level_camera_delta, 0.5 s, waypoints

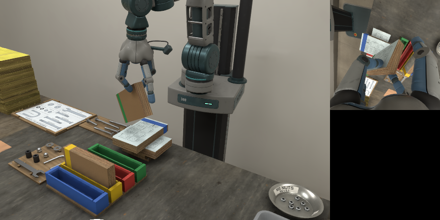R -90 322 895, -5 99 12, -84 2 -54, 23, tips 0 -19 156, 98 0 156, 0 23 157, -98 0 155. Base. Camera 620, 0 41 91, 100 -1 0

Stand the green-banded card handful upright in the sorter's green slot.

R483564431525463539485t500520489i500500500m500466479r500500500 B500500500
